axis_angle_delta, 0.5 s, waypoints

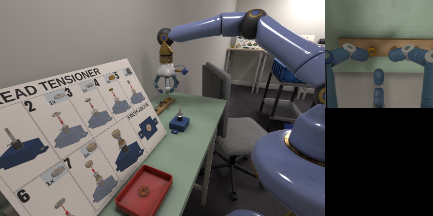R 536 -307 69, -1 1 -100, 74 67 0, 34, tips 0 -25 132, 22 12 133, -22 13 133. Base. Camera 438 436 357, 14 -89 -44, -99 -15 -1

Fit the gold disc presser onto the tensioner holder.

position: 0.7 -1.6 -4.2; rotation: -0.86 -0.51 -0.01 0.8; gripper: 3.4; thumb: 0.0 0.0 0.0; index: 0.0 0.0 0.0; middle: 0.0 0.0 0.0
base: 0.0 0.0 0.0
